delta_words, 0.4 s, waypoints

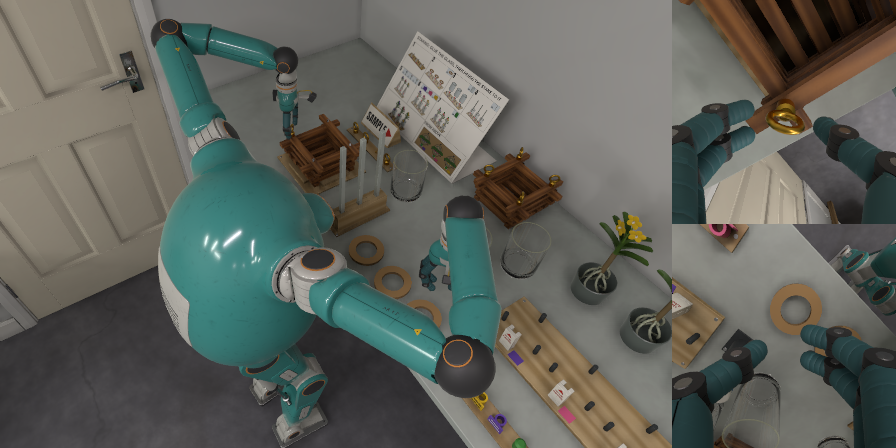R 245 972 619, 0 100 -1, -97 0 23, 25, tips 0 -22 146, 12 21 147, -12 20 146. L -132 1040 1220, 0 100 1, -8 1 -100, 46, tips 0 32 145, 12 -31 147, -12 -31 146. Base. Camera 1178, 1 78 63, 100 -1 0

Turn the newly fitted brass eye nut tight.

R right 0 close 1t500501500i500500500m500500500 L near 4 ccw 52 open 1t500500499i500500500m500500500
